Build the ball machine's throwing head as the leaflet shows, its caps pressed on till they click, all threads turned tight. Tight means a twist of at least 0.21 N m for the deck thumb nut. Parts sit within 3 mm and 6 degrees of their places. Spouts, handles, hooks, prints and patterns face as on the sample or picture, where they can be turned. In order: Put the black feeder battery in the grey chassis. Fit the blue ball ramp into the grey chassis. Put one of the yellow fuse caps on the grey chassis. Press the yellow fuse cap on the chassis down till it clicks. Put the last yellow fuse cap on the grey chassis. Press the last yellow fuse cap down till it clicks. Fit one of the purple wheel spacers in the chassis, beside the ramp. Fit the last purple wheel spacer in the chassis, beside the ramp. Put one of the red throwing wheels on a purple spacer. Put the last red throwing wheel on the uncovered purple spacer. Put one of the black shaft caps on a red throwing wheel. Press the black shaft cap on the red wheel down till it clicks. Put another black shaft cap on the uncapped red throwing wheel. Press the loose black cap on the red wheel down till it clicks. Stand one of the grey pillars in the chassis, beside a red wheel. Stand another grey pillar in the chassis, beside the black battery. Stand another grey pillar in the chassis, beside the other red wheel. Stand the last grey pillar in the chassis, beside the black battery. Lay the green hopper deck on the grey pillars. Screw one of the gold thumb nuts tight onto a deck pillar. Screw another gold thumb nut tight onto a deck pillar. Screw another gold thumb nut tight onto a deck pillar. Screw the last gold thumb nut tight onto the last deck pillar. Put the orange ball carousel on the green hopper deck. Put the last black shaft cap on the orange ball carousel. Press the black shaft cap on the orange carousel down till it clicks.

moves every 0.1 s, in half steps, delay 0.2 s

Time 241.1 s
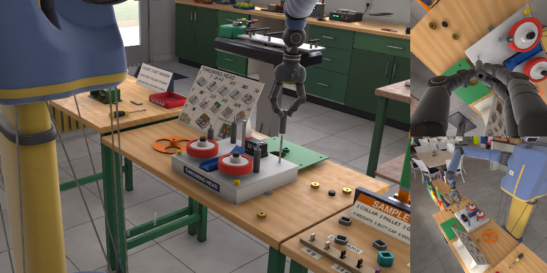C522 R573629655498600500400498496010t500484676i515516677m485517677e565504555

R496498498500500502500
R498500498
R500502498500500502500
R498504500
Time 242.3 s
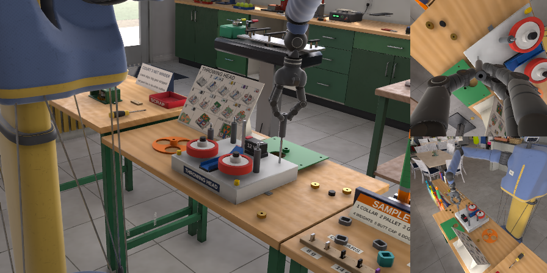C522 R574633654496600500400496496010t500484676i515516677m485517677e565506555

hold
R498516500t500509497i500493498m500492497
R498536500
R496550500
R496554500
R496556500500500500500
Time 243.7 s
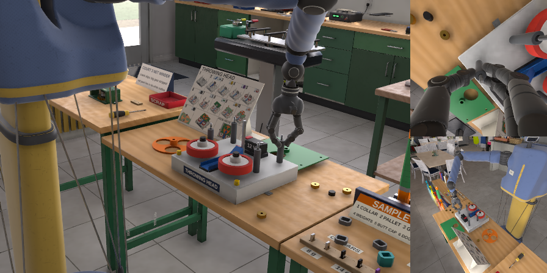C522 R574659654495600499400495496011t500484676i515516678m485517677e567519561

Rt500513495i500491496m500489496
Rt500510496i500493497m500492497
Rt500503499i500498499m500497499
Rt500499500i500501500m500501500
Rt500497500i500502500m500502500
Rt500496500i500503500m500503500
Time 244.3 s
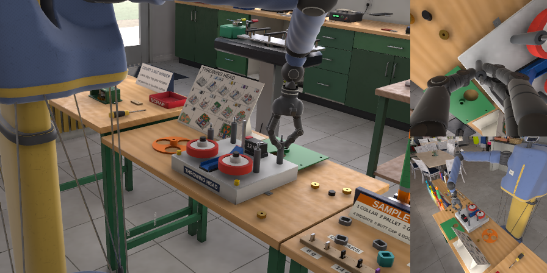C522 R574659654496600499400496496013t500482676i515518677m485518677e567519561

Rt500495500i500504500m500504500
Rt500487500i500514500m500514500
Rt500480501i500520501m500520501
Rt500474501i500526501m500526501
Rt500473500i500527500m500527500
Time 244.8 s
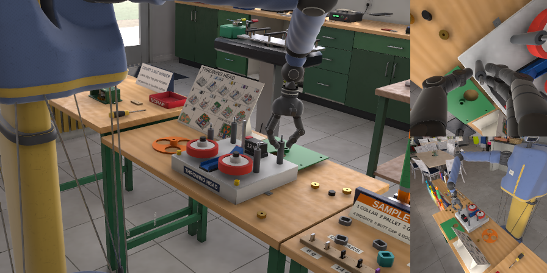C522 R574660654496600499400496496038t500469676i515530678m485530678e567519561

Rt500477500i500523500m500522500
hold
hold
hold
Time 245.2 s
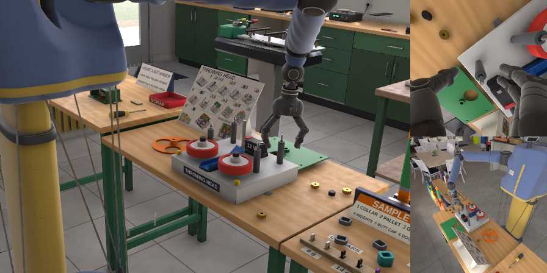C522 R574659654496600499400496496095t500440677i515558678m485558678e567519561

hold
Rm500501500
R496494500
R496484500
R498474500
R498472502
R496478502
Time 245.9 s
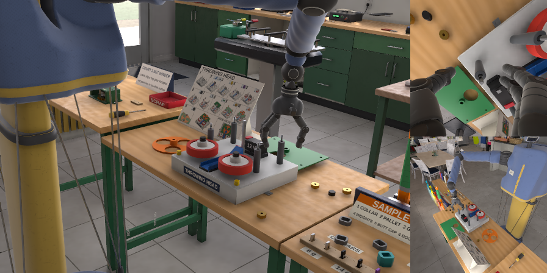C522 R573658654496600499400496496099t500438677i515560678m485560678e567518560

R496486500
hold
hold
hold
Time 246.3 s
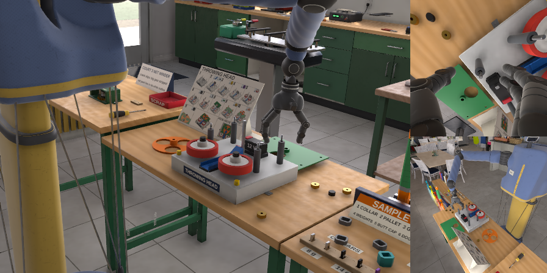C522 R574654654496600499400496496099t500438677i515560678m485560678e567516560

hold
hold
hold
R496498500
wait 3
Rt500498500i500502500m500502500
Rt500490502i500509501m500509501
Rt500480502i500519501m500520501
Rt500477501i500521501m500521501
Rt500480498i500520499m500520499
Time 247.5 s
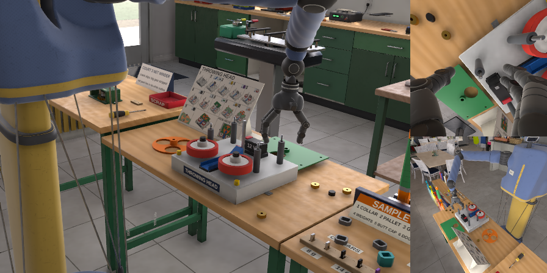C522 R573655654496600499400496496111t500432678i515566679m485566679e567517560

Rt500490498i500513498m500512498
Rt500495499
hold
Ri500501500m500501500
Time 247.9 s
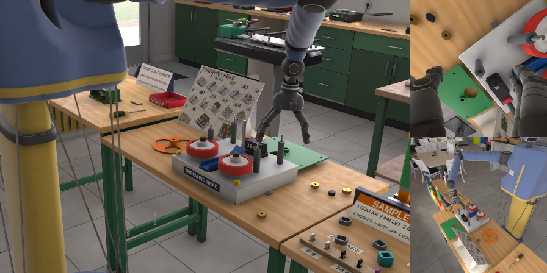C522 R573655654496600499400496496152t500410677i515589678m485589678e567517560

R498492506t500509500i500491500m500491500
R501484518t500512499i500487500m500488500
R508484542t500510499i500488500m500489500
R514494569t500508499i500489499m500489499e516498567
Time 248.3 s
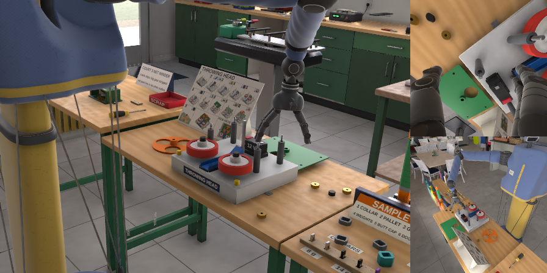C522 R574654655496600499400496496149t500413678i515585679m485585679e567516561

R519504589t500507500i500488500m500489500e517502591
R520508599500500498500t500507500i500488500m500489500
R522512599500500496500t500507500i500488500m500488500
R520514599t500507500i500488500m500488500
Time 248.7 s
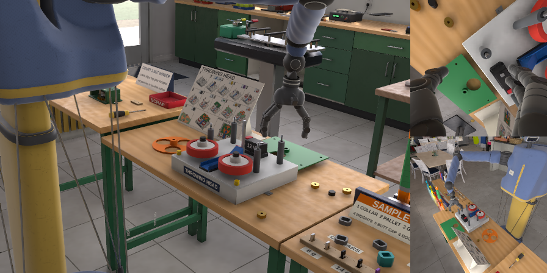C522 R577654670495600499400495496122t500425677i515569678m485570678e570516578

R520518597502500496500t500508500i500488500m500488500
R519528593t500508500i500488500m500488500
R519542587502500496500t500509500i500488497m500488499e495530594
R514556575t500509500i500488492m500488494
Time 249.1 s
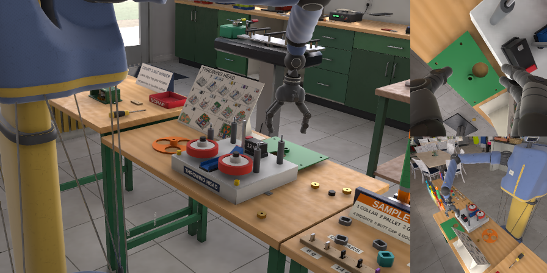C522 R582658690497600499400497496099t500434677i515555678m485556678e571521598

R511562557502500496500t500510500i500490490m500488488
R506564532502500494500t500510500m500494493
R503554512t500510498i500497494m500496493
R498538502t500512490
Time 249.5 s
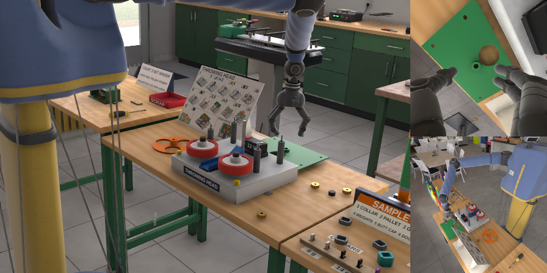C522 R586672705499600499400499496070t500447677i515539668m485539669e570529613

R498520500t500511489i500500499m500500499
Rt500508500i500495498m500495497
Rt500498502i500500499m500500499
Rt500501496
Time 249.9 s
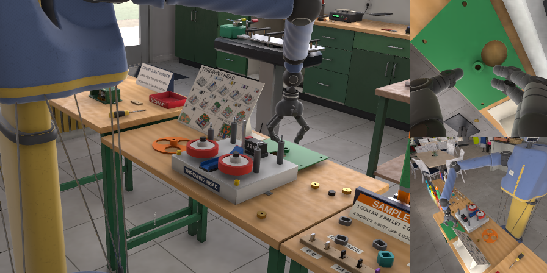C522 R586678706500600500400500496054t500460668i515537665m485537666e569533615

Rt500504495i500498499m500498499
R498504498t500503494i500496496m500496496
R502514494t500508492
R502526494t500502493i500497497
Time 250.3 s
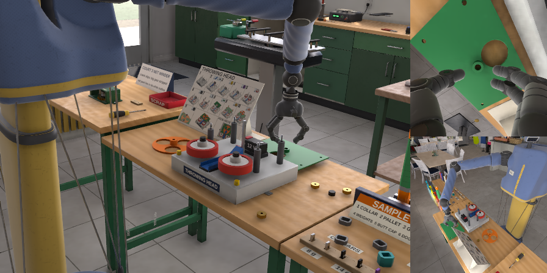C522 R586678706500600500400500496049t500463665i515534663m485534663e569533615

R500534496i500497499m500497499
R496536500t500499499i500497500
R496532500t500501500
R496522500t500503501
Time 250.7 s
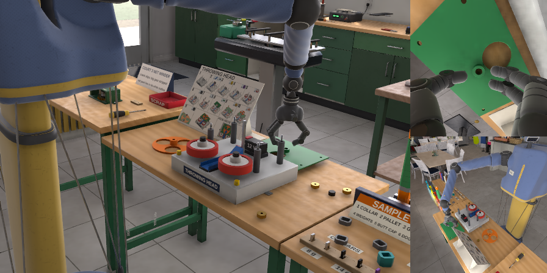C522 R587684705500600500400500496043t500465658i515531660m485531661e568538616

R498510500t500503500
R498502500t500504499i500497499m500497499
Rt500502500i500499500m500499500
hold
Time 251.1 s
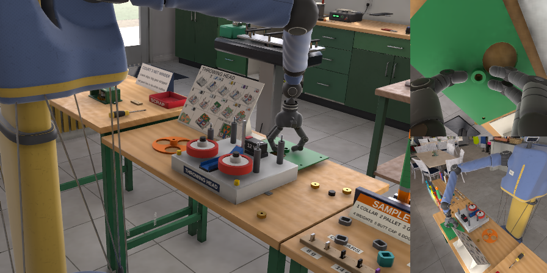C522 R587689705500600500400500496037t500469658i515528660m485529660e568540617

Ri500501500
hold
Rt500508500i500491500m500491500
Rt500512500i500488500m500488500
Rt500511500i500488500m500488500
Rt500496500i500495500m500494500
Rt500499498i500497498m500497498
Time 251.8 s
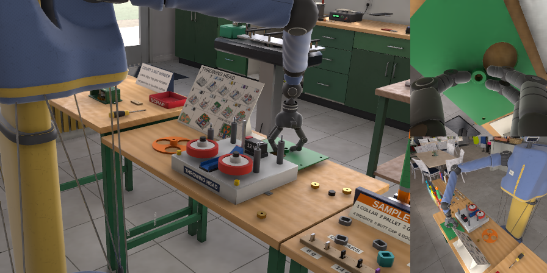C522 R587689705500600500400500496021t500477659i515521661m485521661e568540616

Rt500508494i500492495m500493495
Rt500517490i500488493m500489493
Rt500518490i500487493m500488493
Rt500519490i500484492m500485493
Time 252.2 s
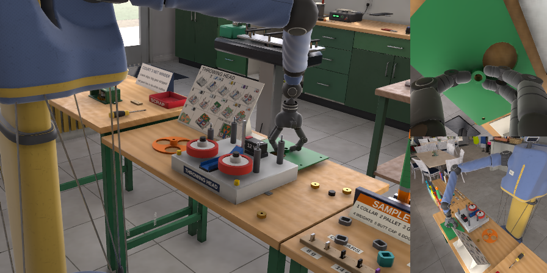C522 R586689705500600500400500496020t500476658i515519660m485518660e568540617

hold
hold
hold
Rt500516491i500485492m500487493
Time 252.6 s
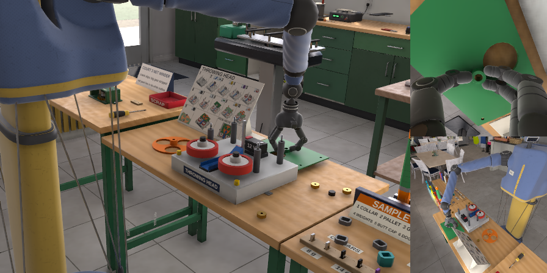C522 R586689705499600500400499495019t500477658i515519660m485518660e568540617

Rt500513494i500488495m500489495
Rt500511495i500489495m500490496
hold
Rm500491495
R498486500e500492508
R498468500
R496440500
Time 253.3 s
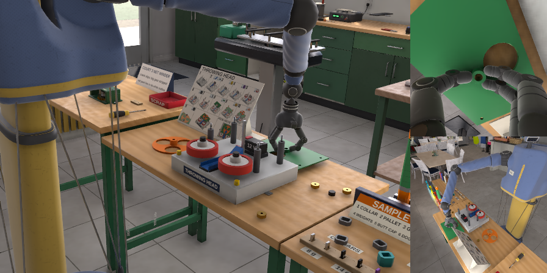C522 R586689705499600500400499496019t500477658i515519661m485518661e568539617

R494416498t500512494i500487493m500489494
R492396498t500514493i500486492m500488493
R490388495i500485492m500487493e509438477
R485388491e509438477
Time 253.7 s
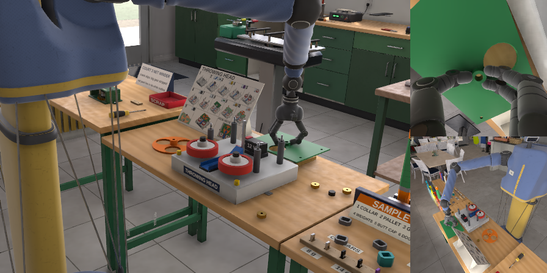C522 R586674704500600500400500496019t500477658i515519661m485518661e570530612

R479392487498500502500
R471398480
R462398472
R450410463e501454452
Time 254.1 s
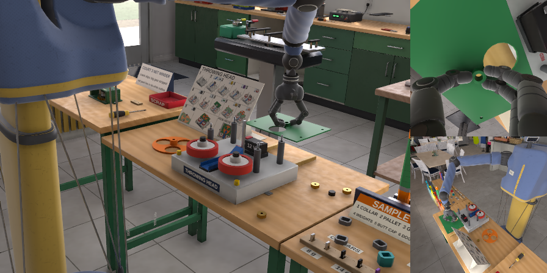C522 R583655702500600500400500495019t500477658i515519661m485518661e571517604

R439424453e501458444
R429446446498500502500e499470446
R420466438e498488438
R414486433e497502442
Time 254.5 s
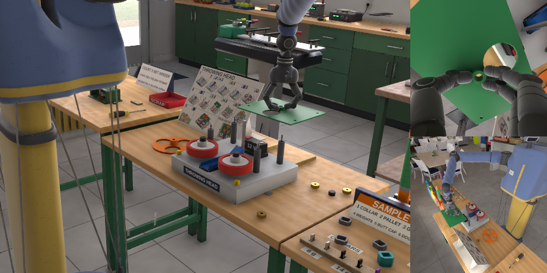C522 R573638693500600500400500496019t500477658i515519661m485518661e571508592

R414492433e497506440
R414498433498500504500e495508446
R414500435e495508448
R420502440e495510452
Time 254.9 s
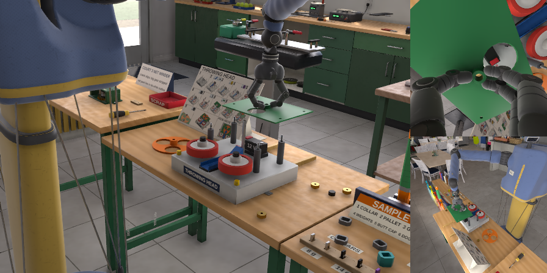C522 R554635678500600500400500496019t500477658i515519661m485518661e570508580

R433504450e496506462
R452510463
R473514482
R486512493
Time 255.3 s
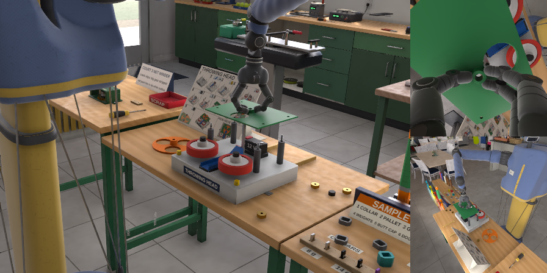C522 R541637668499600500400499496019t500477658i515519661m485518661e569509573

hold
R498498500
hold
Rt500513494
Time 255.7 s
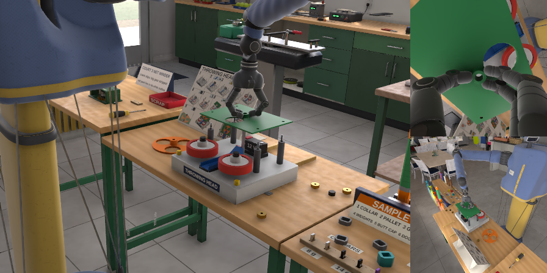C522 R539639666498600499400498496019t500477658i515519661m485518661e569511572

R496496500
R496498500502496502500
R496500500504494504500
R496502500504494504500
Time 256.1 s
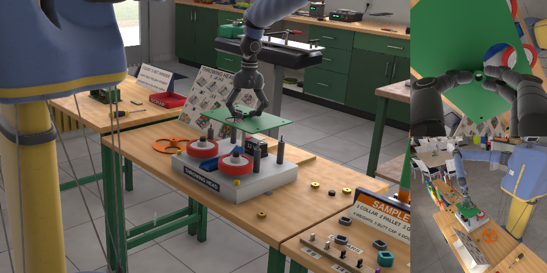C522 R539640666498600500400498495019t500477658i515519661m485517661e569511572

R496502500504496504500
R496504500
R498506500
R496506500
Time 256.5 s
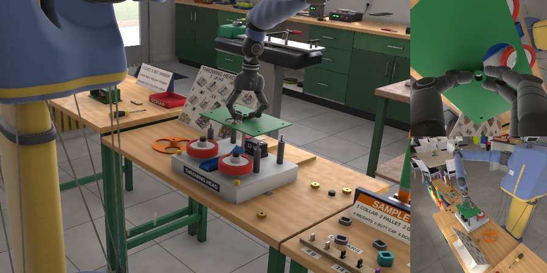C522 R539642666495600502400495491019t500477658i515519661m485517661e569513569

R496506502
R496506500
R498506500
R498506500
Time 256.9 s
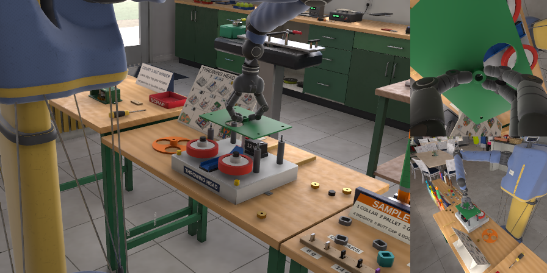C522 R539644666495600502400495491019t500477658i515519661m485517661e569514569

R498506500
R498506500
R498506500
R496506500
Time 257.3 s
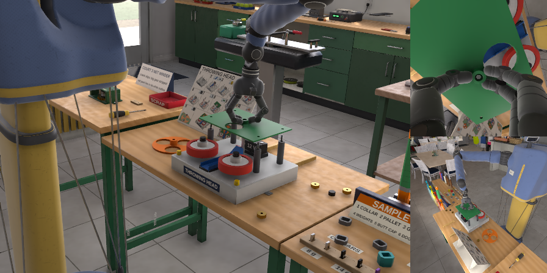C522 R539646666495600502400495491019t500477658i515519661m485517661e569516569

R496506500
R496506500
R498504500
hold
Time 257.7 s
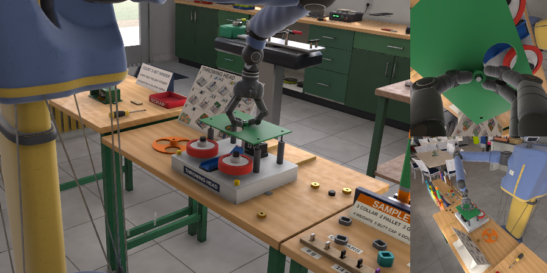C522 R539648666495600502400495491019t500477658i515519661m485517661e569517570

hold
Rt500512495i500485491m500487492
hold
R496496500498500498500
R494498502498498498500
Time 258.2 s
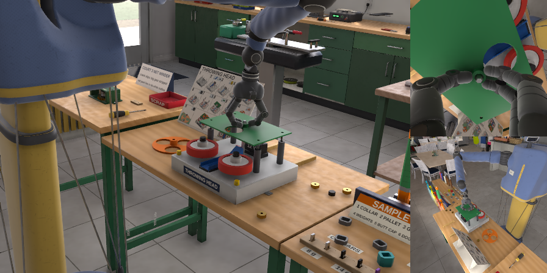C522 R539649666495600502400495491019t500477658i515519661m485517661e569517570

R494502502
R496504500
R498506500
R498506500
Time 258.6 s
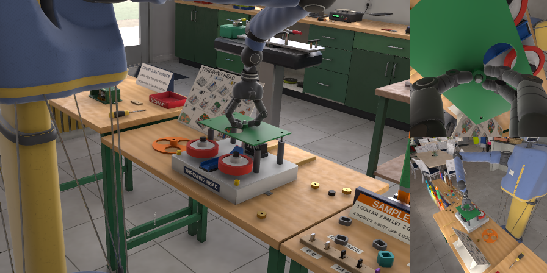C522 R538650666496600501401496491019t500477658i515519661m485517661e569518572

R498506500500500498500e500502502
R496504500e500500502
R496504502e500504500
R496506502e500506498
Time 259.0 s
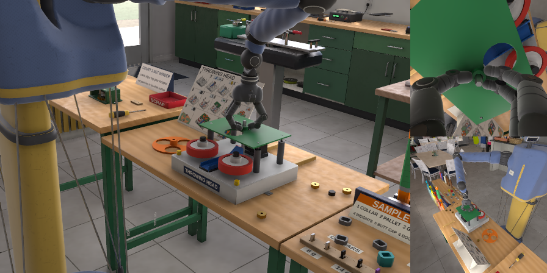C522 R539652666496600501401496491019t500477658i515519661m485517661e570518573

R498508500
R498506500
R496506500
R496504500
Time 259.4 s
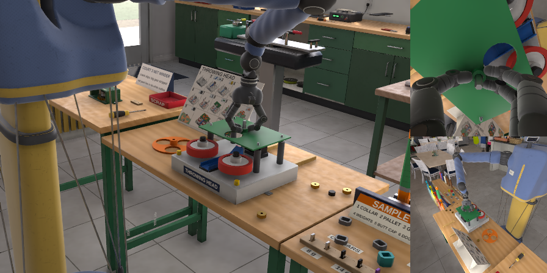C522 R539654666496600501401496491019t500477658i515519661m485517661e570520573

R498504500
R498506500
R498504500
R496500500
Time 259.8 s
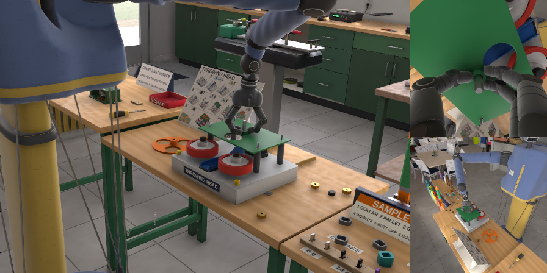C522 R539656666496600501401496491019t500477659i515519661m485517660e570521573

R498496500
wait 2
R496496500
Rt500513495i500484490
hold
R496498500t500509497i500489494m500491495
Rt500502499i500497499m500498499
Rt500499500i500501500m500501500
Rt500498500i500503500m500503500
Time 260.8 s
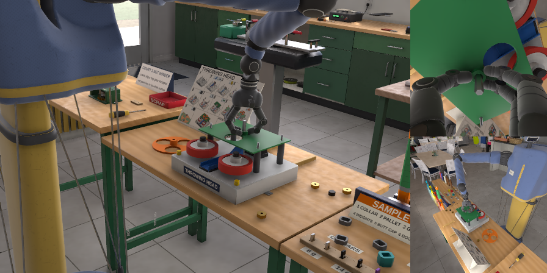C522 R538656666496600501401496491021t500475659i515520661m485518661e570521573

Rt500497500i500504500m500504500
Rt500495501i500507500m500507500
Rt500486502i500514500m500515500
R498496500t500483505i500513501m500514501
Rt500484505
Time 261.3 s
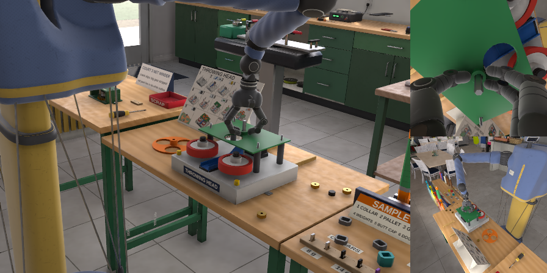C522 R538656666496600501401496491033t500471659i515527661m485526661e570521573

Rt500488505
Rt500490503i500501500
Rt500492503
R500498500t500494503
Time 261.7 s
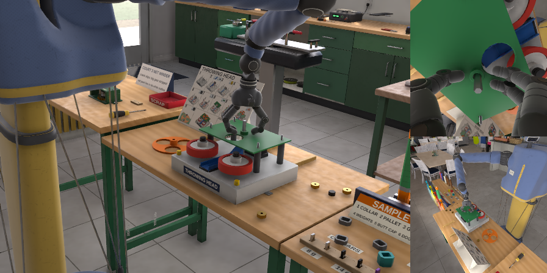C522 R538655666497600501400497491054t500459661i515536661m485535661e570521573

R498480500t500496502
R500456500
R504426500500498502500t500505498
R512406495500494502500t500508497e494446466
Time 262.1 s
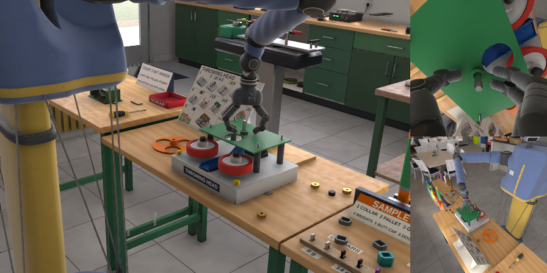C522 R539652666497600501400497491058t500455664i515535661m485535661e569519572

R529406484500488500500
R551424475500480498500t500504498
R572464466500472498500
R584502461498468498500e489496453
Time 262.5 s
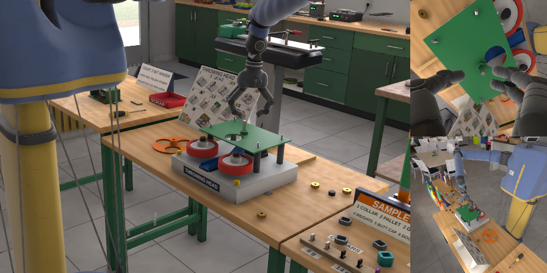C522 R545634663497600502402497482051t500462660i515535661m485535661e568508563

R590530459498468498500e492504462
R586542461500468498500
R584552459500468498500
R582554461500468496500
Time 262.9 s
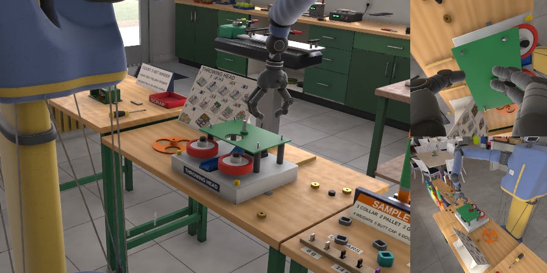C522 R566640654496600501410497457050t500463660i515535661m485535661e566508555

R582552461502468496500
R580552461502468496500e495518488
R578556459500470496500e500518496
R576560464500472496500e502524506
